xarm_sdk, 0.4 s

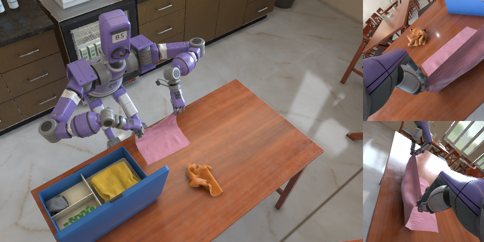R 447 -84 110, 7 16 -98, 41 90 18, 0, tips 13 41 126, 22 50 126, 3 49 127, -13 47 122. L 448 164 110, -2 0 -100, -97 24 2, 0, tips 14 -41 125, 22 -50 125, 4 -44 124, -12 -47 121. Base. Camera 1401 -586 1486, -49 41 -77, 61 79 3
right.set_servo_cartesian([447.0, -83.6, 110.2, 169.8, 0.0, 155.7])
right.set_gripper_position(0)
right.move_thumb(13.5, 41.2, 125.6)
right.move_index(21.7, 50.4, 125.7)
right.move_middle(2.7, 48.5, 126.9)
right.move_ring(-12.7, 47.3, 121.6)
left.set_servo_cartesian([447.7, 163.8, 109.9, 179.0, -0.3, -104.0])
left.set_gripper_position(0)
left.move_thumb(14.0, -40.5, 124.7)
left.move_index(21.5, -49.8, 125.4)
left.move_middle(4.0, -44.1, 124.1)
left.move_ring(-12.2, -46.5, 121.5)
base.move(0.0, 0.0, 0.0)

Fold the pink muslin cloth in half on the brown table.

right.set_servo_cartesian([486.7, -84.2, 111.1, 169.9, 0.1, 155.7])
right.move_thumb(16.7, 57.3, 120.3)
right.move_index(20.1, 39.8, 121.9)
right.move_middle(3.9, 42.8, 124.0)
right.move_ring(-12.7, 47.8, 121.6)
left.set_servo_cartesian([488.1, 163.6, 111.3, 174.2, -0.1, -104.1])
left.move_thumb(16.4, -54.0, 119.9)
left.move_index(20.3, -41.5, 122.0)
left.move_middle(4.2, -43.0, 123.5)
left.move_ring(-12.2, -47.1, 121.4)
base.move(0.1, 0.0, 0.0)
